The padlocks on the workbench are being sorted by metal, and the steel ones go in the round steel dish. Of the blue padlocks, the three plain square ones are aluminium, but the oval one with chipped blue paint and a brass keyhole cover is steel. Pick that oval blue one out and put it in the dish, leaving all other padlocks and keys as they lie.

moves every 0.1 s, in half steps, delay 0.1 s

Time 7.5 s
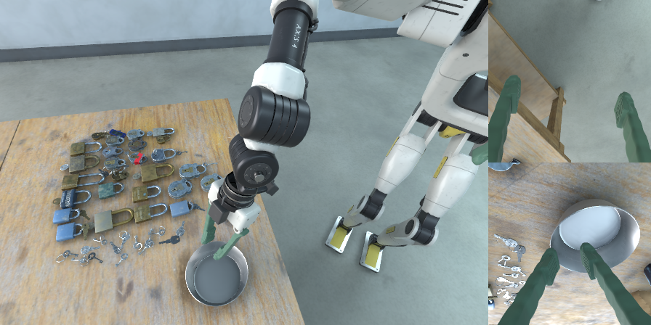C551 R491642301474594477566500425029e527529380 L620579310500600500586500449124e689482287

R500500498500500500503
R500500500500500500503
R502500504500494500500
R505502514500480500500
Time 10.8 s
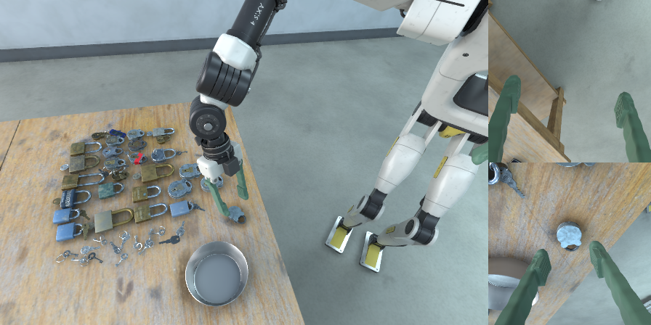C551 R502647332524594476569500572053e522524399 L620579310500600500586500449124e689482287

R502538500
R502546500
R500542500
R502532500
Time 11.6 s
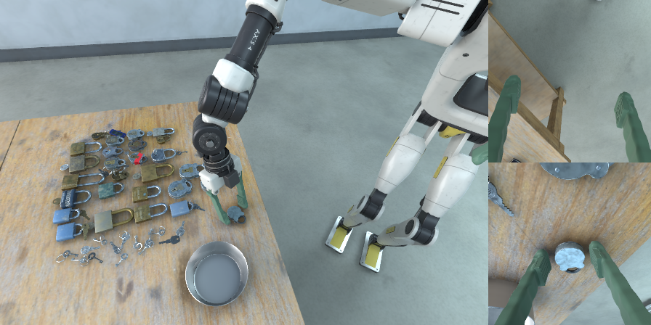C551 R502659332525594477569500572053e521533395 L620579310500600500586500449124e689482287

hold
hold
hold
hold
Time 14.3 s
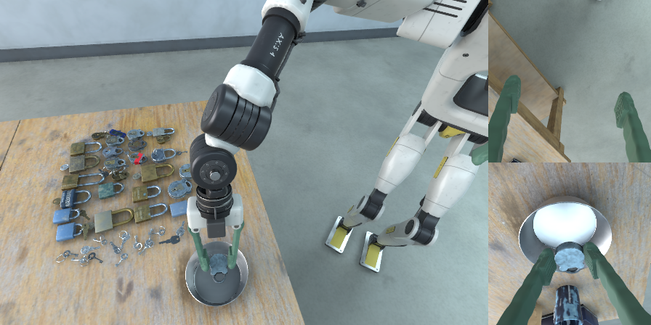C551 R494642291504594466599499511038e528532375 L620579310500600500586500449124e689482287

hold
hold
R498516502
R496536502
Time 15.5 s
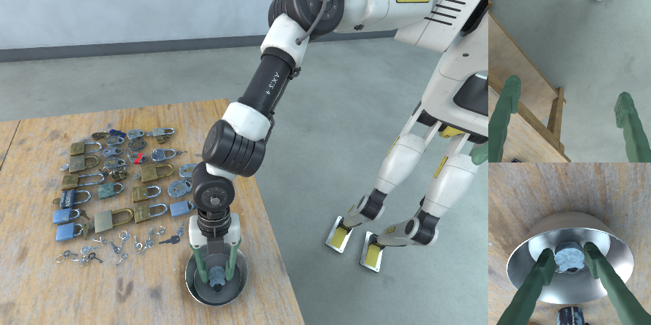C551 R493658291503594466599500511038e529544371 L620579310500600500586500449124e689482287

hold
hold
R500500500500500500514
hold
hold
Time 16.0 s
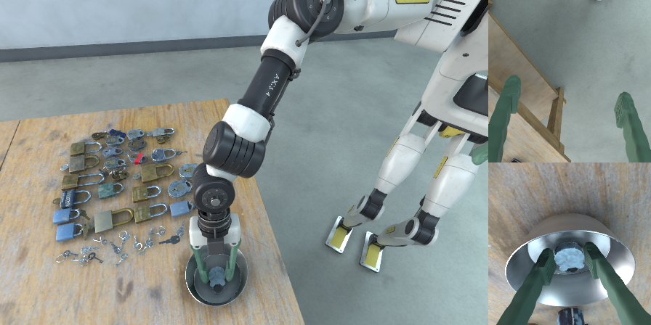C551 R493658290503594466599500511039e529544371 L620579310500600500586500449124e689482287

hold
R500492500
R500478500
R500456500
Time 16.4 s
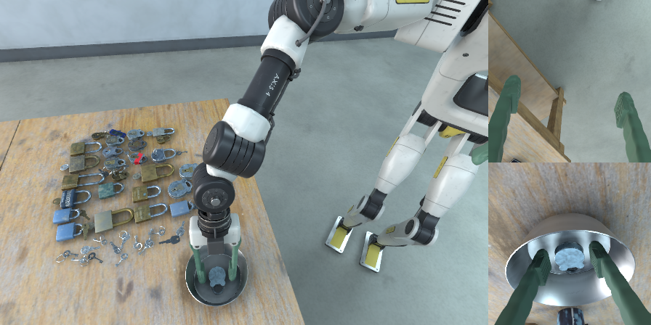C551 R493658290503594466599500511052e529544371 L620579310500600500586500449124e689482287

R502436502
R506422506500500500528
R513412513
R519412517
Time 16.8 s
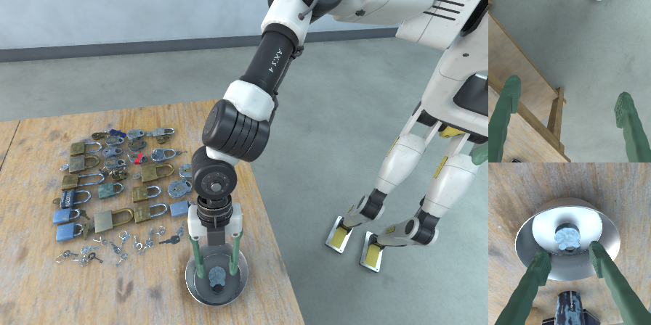C551 R494645291503594465599501511052e528534375 L620579310500600500586500449124e689482287

R521422520
R519440517
R513456513
R508474507
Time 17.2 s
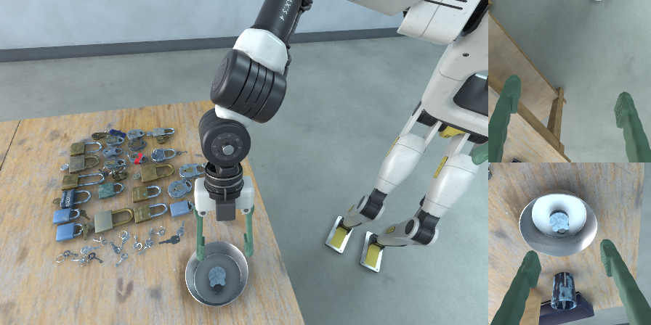C551 R498629295503594465599501510080e527522384 L621579310500600500586500449124e689482287

R504490504
hold
hold
hold
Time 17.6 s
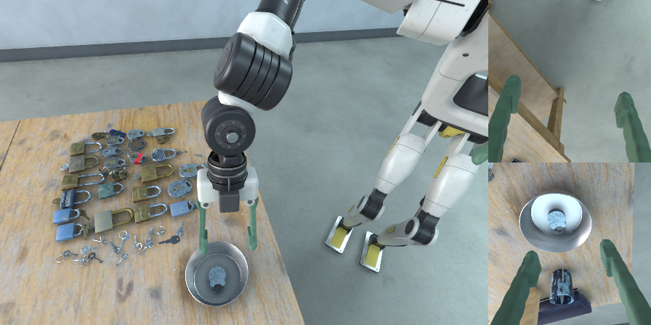C551 R499625296503594465599500511080e527519385 L620579310500600500586500449124e689482287

hold
hold
hold
hold
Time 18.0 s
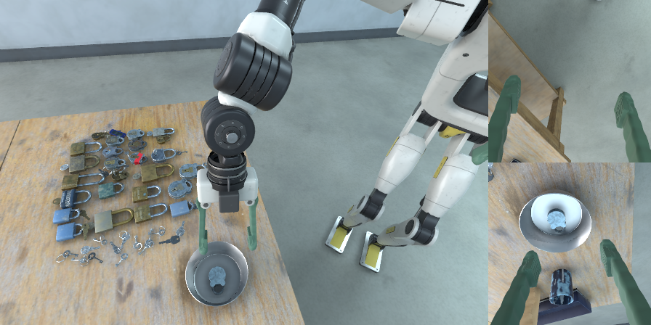C551 R499625296503594466599500511080e527519385 L620579310500600500586500449124e689482287

hold
hold
hold
hold
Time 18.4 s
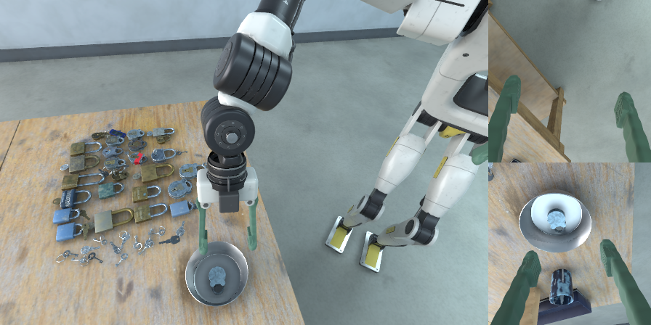C551 R499625296503594466599500511080e527519385 L620579310500600500586500449124e689482287

done
